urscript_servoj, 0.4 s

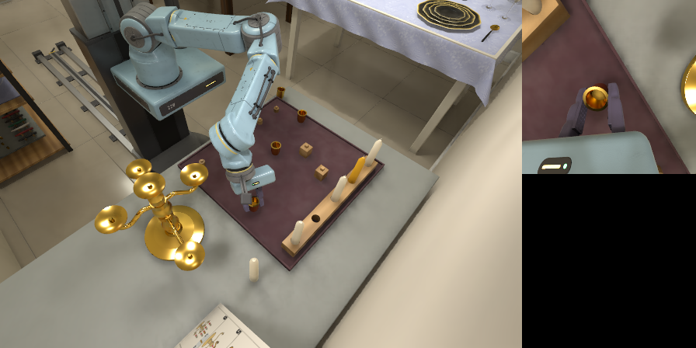R joints -27 80 -81 93 -60 -73 -28, 686 -156 54, 40 -17 -90, -38 -93 0, 28. Torso joints 480. Camera 942 -390 684, -39 42 -82, 72 70 2
servoj([-0.4698, 1.4011, -1.4102, 1.6163, -1.0447, -1.2745, -0.4880])
rq_move(155)
set_torso([0.480])

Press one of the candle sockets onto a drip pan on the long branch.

servoj([-0.4667, 1.3378, -1.4576, 1.5996, -1.1065, -1.3279, -0.4374])
rq_move(255)
